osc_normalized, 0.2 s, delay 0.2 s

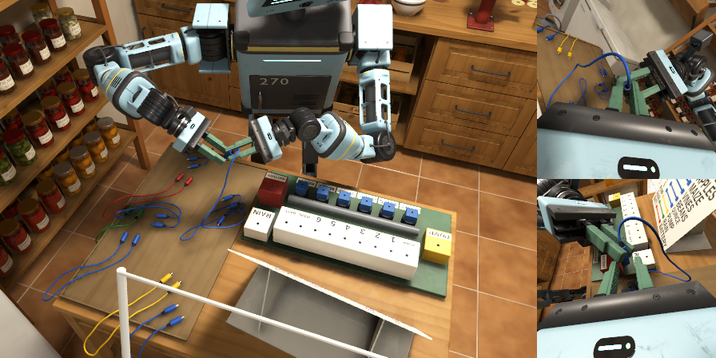R 490 -189 229, 28 81 -52, 95 -32 1, 28. L 495 -167 242, 34 -92 -19, -74 -39 54, 13. Base. Camera 1311 -75 1023, -68 0 -73, 0 100 1

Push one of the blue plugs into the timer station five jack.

[-0.023, -0.143, 0.009, -0.043, 0.009, 0.027, 0.44, 0.029, 0.108, 0.042, 0.045, -0.020, -0.013, 0.99, 0.000, 0.000, 0.000]
